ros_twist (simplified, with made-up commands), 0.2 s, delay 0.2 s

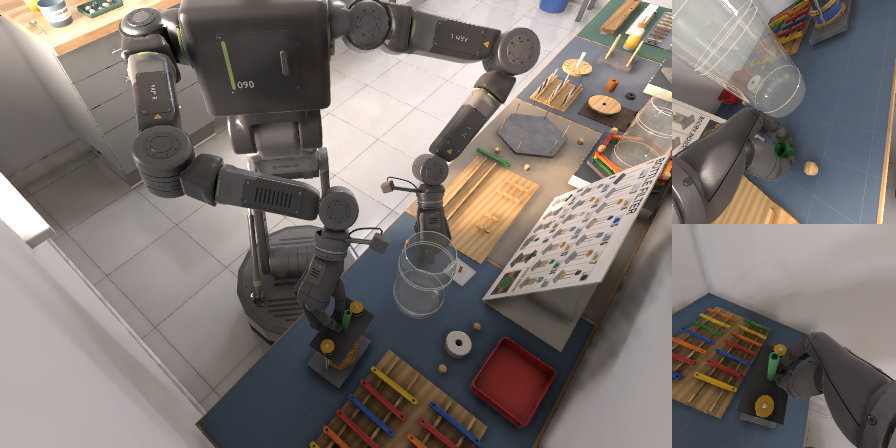R 543 109 170, 24 24 -94, 69 -72 -1, 0, tips 16 42 123, 24 51 125, 6 51 124, -10 42 60, -21 40 54. L 310 346 14, 0 0 -100, -100 -1 0, 12, tips 15 -31 124, 23 -58 125, 6 -59 125, -10 -43 56, -22 -42 51. Base. Camera 865 92 893, -61 4 -79, 9 100 -2

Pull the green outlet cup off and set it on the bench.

right_twist: {linear: {x: 0.001, y: -0.002, z: 0.000}, angular: {x: 0.00, y: -0.02, z: 0.04}}
right_gripper: {position: 0.025}
right_thumb: {thumb_x: 0.000, thumb_y: -0.044, thumb_z: 0.003}
right_index: {index_x: 0.001, index_y: 0.053, index_z: -0.001}
right_middle: {middle_x: 0.000, middle_y: 0.046, middle_z: -0.002}
right_ring: {ring_x: -0.005, ring_y: -0.001, ring_z: 0.013}
right_little: {little_x: 0.000, little_y: 0.000, little_z: 0.005}
left_twist: {linear: {x: 0.000, y: 0.000, z: 0.000}, angular: {x: 0.00, y: 0.00, z: 0.00}}
left_gripper: {position: 0.000}
left_thumb: {thumb_x: 0.000, thumb_y: 0.000, thumb_z: 0.000}
left_index: {index_x: 0.000, index_y: 0.000, index_z: 0.000}
left_middle: {middle_x: 0.000, middle_y: 0.000, middle_z: 0.000}
left_ring: {ring_x: 0.000, ring_y: 0.000, ring_z: 0.000}
left_little: {little_x: 0.000, little_y: 0.000, little_z: 0.000}
cmd_vel: {linear: {x: 0.000, y: 0.000}, angular: {z: 0.00}}
